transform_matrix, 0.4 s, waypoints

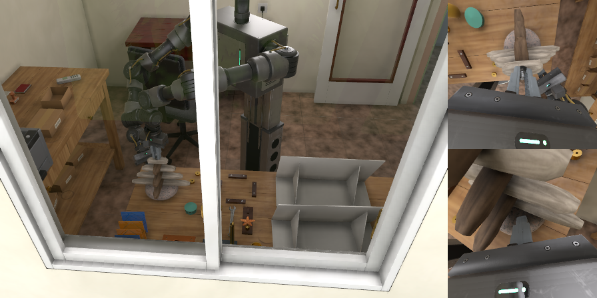R 531 -83 53, 12 71 -70, 99 -16 0, 0. L 533 -24 213, 0 0 -100, 43 -90 0, 12. Base. Camera 1187 1139 1323, -52 -57 -64, -74 68 -1
right matrix: 0.114 0.987 0.116 0.531 0.688 -0.162 0.707 -0.083 0.717 -0.001 -0.698 0.053; gripper: 0.000
left matrix: 0.905 0.426 -0.003 0.533 0.426 -0.905 -0.001 -0.024 -0.003 0.000 -1.000 0.213; gripper: 0.012
base: 0.000 0.000 0.000

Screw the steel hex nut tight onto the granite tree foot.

right matrix: 0.116 0.987 0.114 0.531 0.693 -0.163 0.702 -0.083 0.712 -0.002 -0.703 0.049
left matrix: 0.884 -0.468 -0.002 0.533 -0.468 -0.884 0.002 -0.023 -0.003 0.000 -1.000 0.213; gripper: 0.000
